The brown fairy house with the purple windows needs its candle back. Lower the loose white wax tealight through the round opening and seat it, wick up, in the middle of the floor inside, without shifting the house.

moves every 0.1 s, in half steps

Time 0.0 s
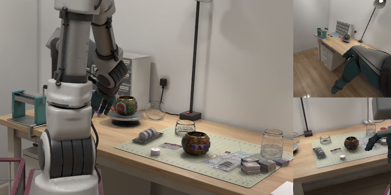C513 R461605631465592518519488597096t515488623i521606624m504606625r487607622e463494529

R497498501
Rt505503501i501504499m500501500
Rt529521502i504515493m500511498r499504499
Rt553554491i508527484m501528492r497517493
Rt549582470i511532476m501539482r493527486
Rt527574464i509525476m502534479r492530480
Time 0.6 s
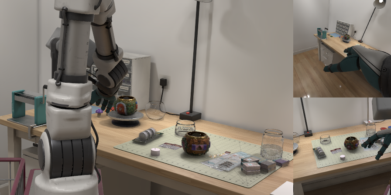C513 R461605631465592518519488597081t568537616i529631609m505634617r484623615e463494529

Rt502547473m501521483r493522481
Rt494522486i502507491m501511488r496514485
Rt494509495
Rm500502497
Rt498502499
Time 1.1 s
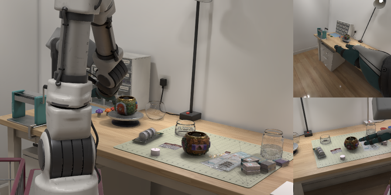C513 R461605631465592519519488597049t570586587i534644596m506657598r477648594e463494529

Re492500502
hold
Re486500504
hold
Re488500505
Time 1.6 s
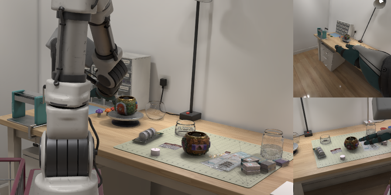C513 R462605631465592519519488597048t569587587i534644596m506657597r477648593e461494529

hold
hold
Re489500503
hold
hold
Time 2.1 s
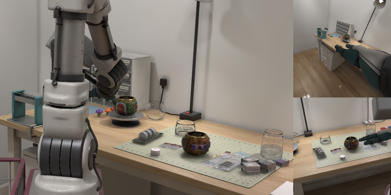C513 R462605631465592519519488597048t569587587i534644596m506657597r477648593e458494530

Re491500504
hold
R500498500
Re489500503
hold
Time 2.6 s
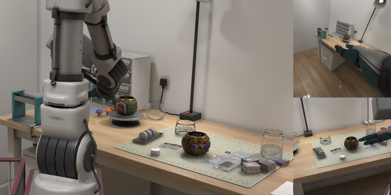C513 R461605631465592518519488597048t569587587i534644596m506657597r477648593e456494530

hold
R502504508501500498500i499495506m500491511r501491510e496500514
R510510515i499491509m500487514r502487514
R518514524502502497500m500487513r502487513
R519518532503502495500i499494505m500487511r502483513
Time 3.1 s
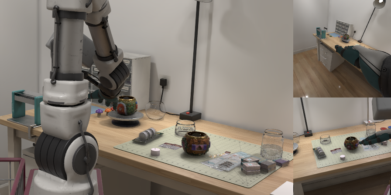C513 R464607633466592519519487597037t569587587i533634607m506645611r479636606e458494535

R522522538504502493500i499495503m500494505r501494505
R526526543506504494500i499495503m500493505r501492506
R528528544508504493500i499494503m500492505
R529528545508504493500i502509492m500499500r500499501
R527528546508504493500t498502500i501507494m500495503r500497501
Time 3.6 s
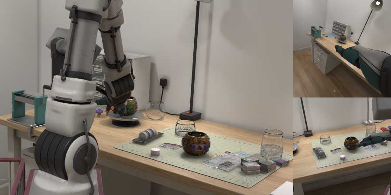C513 R471614644472593525521481596026t569587587i531624615m506633619r480625615e468497549

R527528546508504493500t497503499i501503497m500490505r501493503
R524528546511504493500t495504498i499496502m500486507r501489505
R524528546511504493500t497502499i500497501m500486506r501488506
R524526546508504493500t497502499i500501498m500487505r501488505
R524526546508504493500t505496501i500503497m500510495r499509496
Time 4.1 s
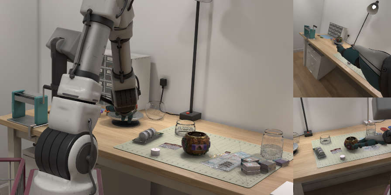C513 R479622657478592533523472593012t564591585i531621616m506616627r481610622e476503564

R525526549508504493500i500503497
R523526548508504493500i500503497
R523526548507506492500i501503497
R521526547504506493500i501503497
R523526548502506492500i501503497m500501500
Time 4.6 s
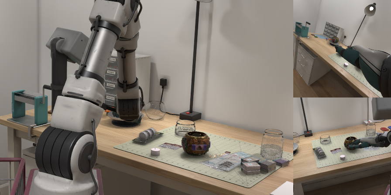C513 R486629670485591539525465590023t569587586i531621617m506630621r480623616e481510579

R523526548501504491500i500503497
R522526550499504490500i500503497
R523526548498504492500i500503497
R523524548496504491500
R524526546496506491500i501503497
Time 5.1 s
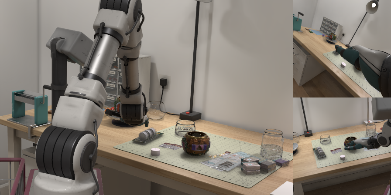C513 R493637683493592538525465590023t569587586i531621617m506631621r480623616e482518590

R522528545496506491500i501503497
R522530545496504491500
R522530545496504491500i500503497
R521528540496504491500i500503497
R512518523i500503497
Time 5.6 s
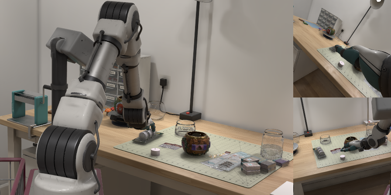C513 R499646695502594534526467591023t569587586i531620617m506631621r480623616e480527601

Re514510504
R500498500i502513489m500512492r499511492e526504494
R508510514499502497500e518516508
R514526531499502495500r499509493e513532526
R517534538498502492500i501504496e516540532
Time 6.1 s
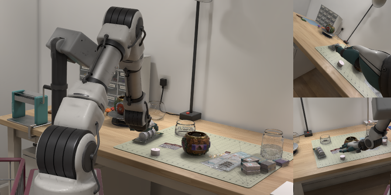C513 R501648698504594533527467591033t569587586i532629611m506642614r479633609e484531604

R519532532500502493500i501504496e520538525
R515526525500502496500e515534522
R510520519502502497500e505528519
R505514515e505520515
R504508509e509514508
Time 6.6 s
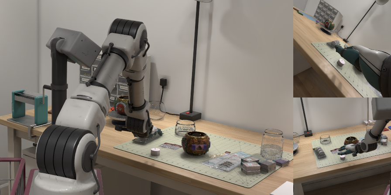C513 R506656705509594533527466590034t569587586i532630610m506643613r479635607e487539610

R502504504e508508502
Re504502500
hold
hold
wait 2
R498492496
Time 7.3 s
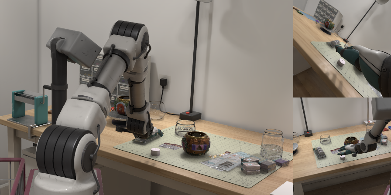C513 R507658707509594533527466590034t569587586i532630610m506643613r479635607e488540610

hold
hold
hold
R502520501496500500500
R503540502493502500500
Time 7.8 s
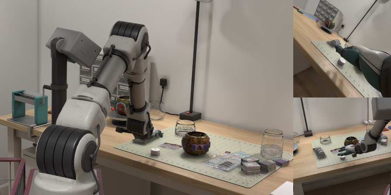C513 R507659706509594532527467591034t569587586i532630610m506643613r479635607e488541610

R503546502492502502500
R502540501493500500500
R503530499496500500500
R499520497497500501500e512518507
R500508500e534512494
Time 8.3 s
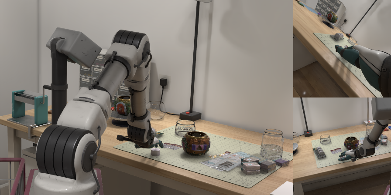C513 R508669707508596526528472592034t569587586i532630610m506643613r479635607e489548614

Re556512484
Re568514479
R499496497e570516476
Re571522474
Re573528473
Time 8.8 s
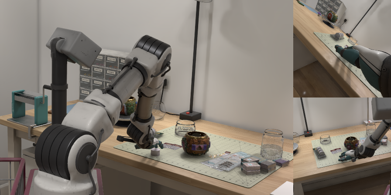C513 R508670707508596526528472592034t569587586i532630610m506643613r479635607e505552609

R498496499e574534471
Re573540470
Re573546470
Re575556467
Re573564466
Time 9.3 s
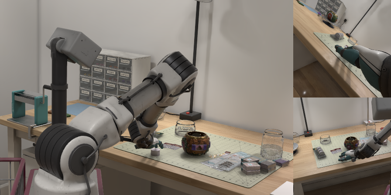C513 R508669707508596526528473592034t569587586i532630610m506643613r479635607e523562602

Re570572467
Ri501507493r500498502e566580466
R498500499i500504496m500495504r501492506e548568473
R498502499i500503496e524540486
R498500499i500503497m500495504r501491506
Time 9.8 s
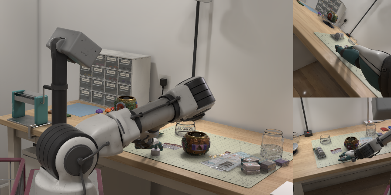C513 R508670707508596526528472592033t569587586i532632609m506640615r480627613e536578595

Rm500501499r501489506
R499488497492500502500r501489506
R498470496478500506500i501508492r501489505
R499456502467500509500m500501499r501489504e443410522
R502456513464500509500i501507492m500501499r501489503e436424530
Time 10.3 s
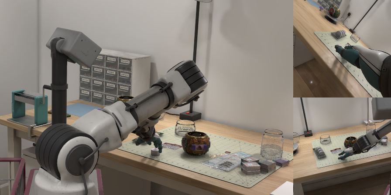C513 R508664706504599510529489595037t569587586i533638603m506641614r481610621e530567597

R505460524466500510500t499501500m500499500r500499500e444458532
R505462531467502509500m500499501r500499500e463498532
R505472531470502508500t498502500m500499501r501498501e480528530
R504488525476500509500m500498502r501497501e487542530
R503504515485498505500
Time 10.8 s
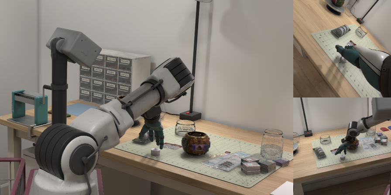C513 R510659713495599485529516594035t567589586i533638603m506640615r482606622e522567605

R500514504
R497516498r500499500
R499516497500500500500
R499512497
Rr500499500
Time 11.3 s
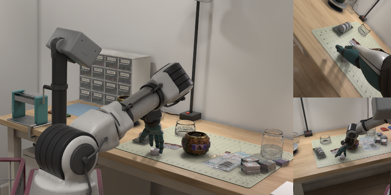C513 R510663713495598483528518594034t567589586i533638603m506639616r482604622e521571607

hold
Rr500499501
Rr500498501
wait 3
Ri500501498m500498501r500498500
Rt498501499i500499501m500494504r501494501
R498496499i500496503m500489506r501490502
Rt497502499i500496503m500487507r501488501
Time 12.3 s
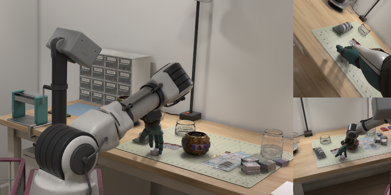C513 R510663713495598483528517594028t565590585i533635606m506633620r483596624e521571607

Rt496503499i500499501m500488506r501490501
Rt504497501i499492505m500503499r497526493
Ri499492504
Rr497524493
Rr499512495
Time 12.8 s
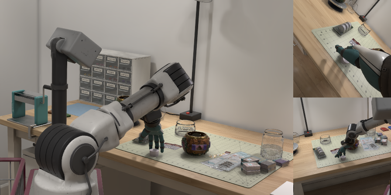C513 R509663713495598483528517594023t568588586i531623614m506631621r480618618e521571607

hold
R498494499r500504498
R498488499
R499478497i500499501
R499462497
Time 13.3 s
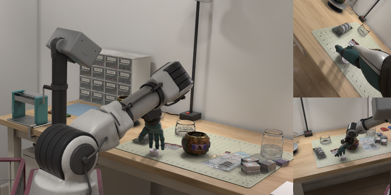C513 R510660713496598483528517594024t568588586i531623614m506631621r480623616e521570607

R498448499i501509494m500511492r499510493
R498442499i501511492m500512491r498512492
R499444497
R498458496505500499500
R495476493509500496500
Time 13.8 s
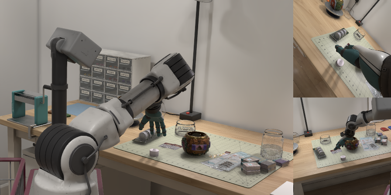C513 R509649713496599485528516595035t568588586i532633606m506642612r478635608e521563604

R496490486517500494500
R495500481526500492500
R494508478531500490500
R491514479533500491500
R493522480533500491500e516492481
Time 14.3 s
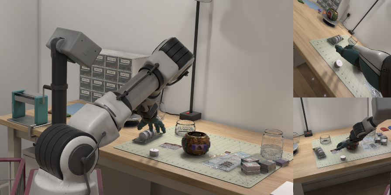C513 R509651709504599510529489595035t568588586i532633606m506643612r478635608e520552598

R493526480534500490500e554538476
R494528483537500492500e577576471
R494516490532500493500e565572475
hold
R497496501505500499500
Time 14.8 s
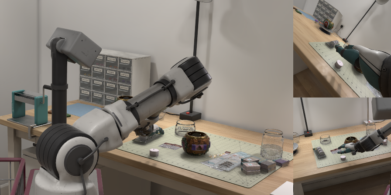C513 R508655707510594532527466590035t568588586i532633606m506643612r478635608e532564593

hold
hold
R497524494497500501500
R494548490493500500500
R494556490492500502500
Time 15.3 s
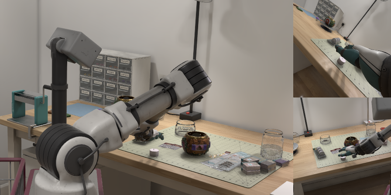C513 R507661706510595530527468591035t568588586i532633606m506643612r478635608e533566594

R493544492494500503500e504530509
R495532493495500501500
R497524494i499492506m500491507r501496502
R499514497
R500506500i499491506m500490507r501495503
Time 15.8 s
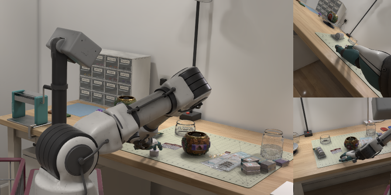C513 R507670705508596527528472592029t568588586i531626612m506638616r479631610e533572596

R498502499i499489506m500499500r501489507
R499498497497500501500i498489506r501487508
R499484497484500504500i498488505r501488507
R499464497473500507500i498489504r502488505
R500458504469500510500i499490503m499498502r502489504e430412522
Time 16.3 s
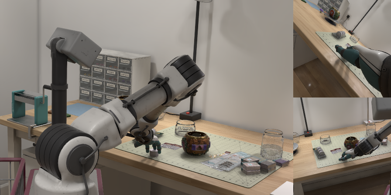C513 R507666704505599515528484595020t568588586i529609620m506637616r481613620e528564598

R503460511469500510500r502489503e433434524
R505462524470500508500i500499501m500497503r500499501e456474523
R506464529470502508500t499501500i500499501r500498501e485514521
R506474529470500508500r500498501e499538522
R503490523474500508500i500498500
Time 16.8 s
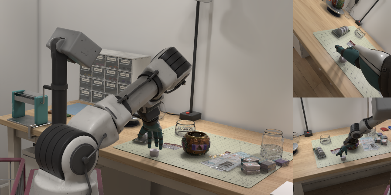C513 R509658710497599488529512595016t568589586i529604622m506634619r482606622e519559604

R501504514484500507500t499501500
R500512504494500503500
R498516499i500499500
R498524496i500499501
R499526495i499498501
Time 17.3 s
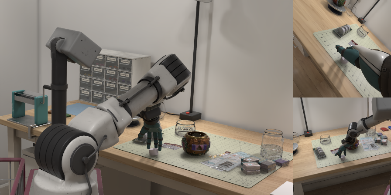C513 R508660712495599486528515595015t567589586i531604621m506634619r482605623e519565606

hold
hold
R501510494494500499500
hold
hold
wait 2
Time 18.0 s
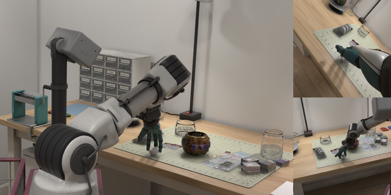C513 R508661712496599486527515595013t567589586i531602621m506634619r481605623e519565607

R501498494
R501488494i497498501m500499500r501499500
R500488496i498503500m500498501r501504499
Rt501499500i500513496m500498501r500512496
Rt502498501i500515495m500498501r500517493
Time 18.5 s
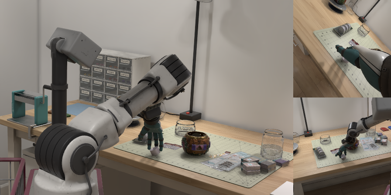C513 R509660711495599483528517595017t567589586i530609620m506632620r481613620e519565606

Ri501517493r499514494
Rr500507496
Rr500502499
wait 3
R498494499
R498488499
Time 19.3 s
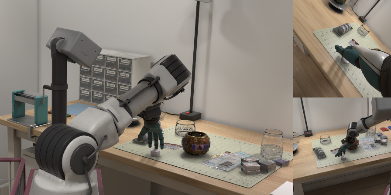C513 R509660711495598483528517594024t569587587i531623614m506631621r480623615e519565606

R498480499
R499468497
R499458497i502509494m500510493r499510493
R497456498i502511493m500512492r498511492
R497460498
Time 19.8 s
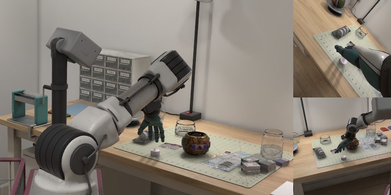C513 R508652711495598483528517594032t569587587i532631609m506639615r479631610e519561605

R499470495505500499500
R498480492511500497500
R496492486517500494500
R494500483526502492500
R493506480530500492500
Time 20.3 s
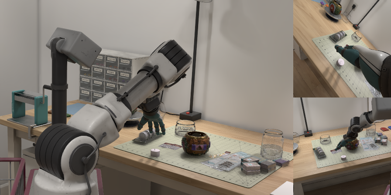C513 R508649709500600496529504596036t569587587i533634607m506643613r478634607e518552600

R493510480530500492500
R493518480527500493500
R493524480530500492500
R494526483536500491500
R493518489536500491500
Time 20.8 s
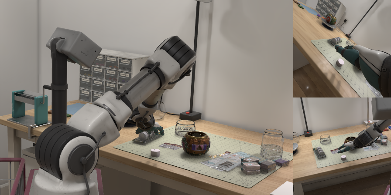C513 R507654706507598520528479594036t569587587i533634607m506643613r478634607e523552595

R496508495524500495500
R498500499
hold
hold
hold
R498496499
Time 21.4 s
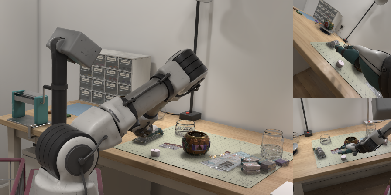C513 R507656705510594533527466590036t569587587i533634607m506643613r478634607e529559594

R493496500501508498500e495504509
R488496505501516498500e484504519
R481498510500524500500e470502531
R477498512500532500500e460504541
R475496515498540499500e451508548
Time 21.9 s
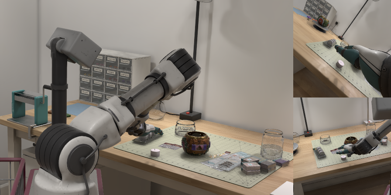C513 R504655707515594531542466584036t569587587i533634607m506643613r478634607e524559599

R476496518498544499500
R476498521501544498500
R478498522501544498500
R481496521498540499500
R484496519498534499500
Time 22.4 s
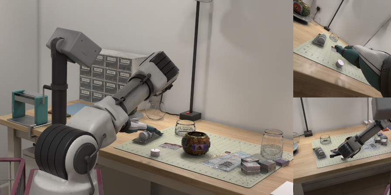C513 R499656712525594523569466564036t569587587i533634607m506643613r478634607e509564613

R489496515501526498500
R491496511501518498500
hold
R497496501
hold
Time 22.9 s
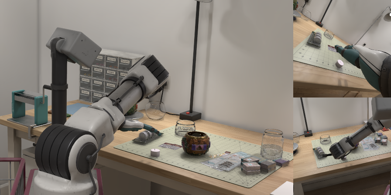C513 R497656715529594518579466552036t569587587i533634607m506643613r478634607e503567618

hold
R498522496498500503500
R496546495496500507500e509536508
R498554496496500507500
R497544498497500505500
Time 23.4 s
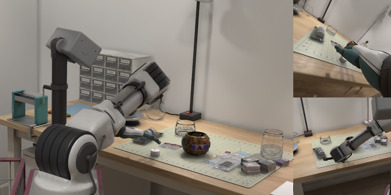C513 R497665714525595516580470552036t569587587i533634607m506643613r478634607e505573619

R497534498498500503500
R497522498498500503500i500498501m500494504r501491506
R499514497
R499506497i499497502m500492505r502489507
Ri499495504m500499501r502487507
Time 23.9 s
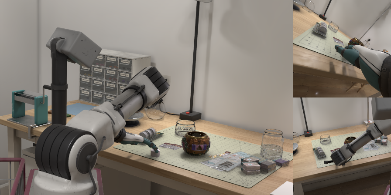C513 R497670714523596515580472553032t569587587i532631609m506638616r480623615e505577620

R498496499499500502500i499494504r502487507
R498480499493500512500i499493504r502487506
R499462497485500521500i499491505m500499501r501489504
R506454501481500528500i499490505r501492502
R512458507479500532500i499489505
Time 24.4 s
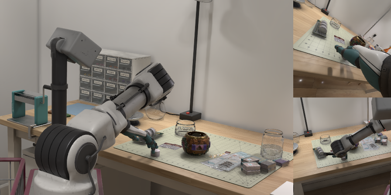C513 R497663714508600504583491555025t569587587i530617617m506638616r482605622e508573617

R521462515479500532500i498489504
R525468517481500528500i498489504
R526480515484500523500t499501499i500499500r500499500
R521494512490500517500i500499500
R512506507495500509500t498501499i500499500r500499501
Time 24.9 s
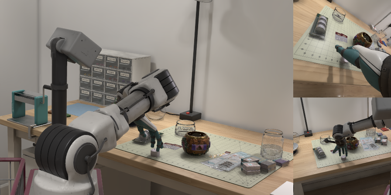C513 R502659718486599491583517554020t568588586i529608620m506638616r482603622e512577616

R502512501t499501500r500498501
R497516498500500500500
R498516499i500499501
R499510497
R499502497t499500500
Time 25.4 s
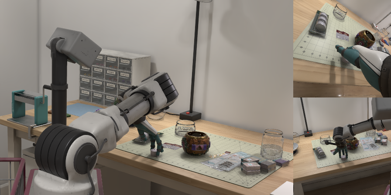C513 R502663718486599490582517554018t567589586i530607621m506638616r481602623e512580617

Ri499499500
hold
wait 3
R498492499r501500500
R500484500t501500500e504502498
R504466500
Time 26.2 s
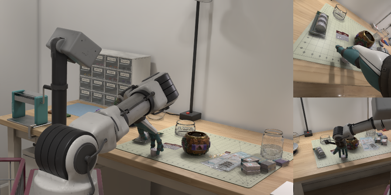C513 R502661718486599490582517554018t567589586i530606620m506638616r481602623e512580617

R513450501
R521434503
R534428506500496500500
R550424501500480500500
R568424498500462500500
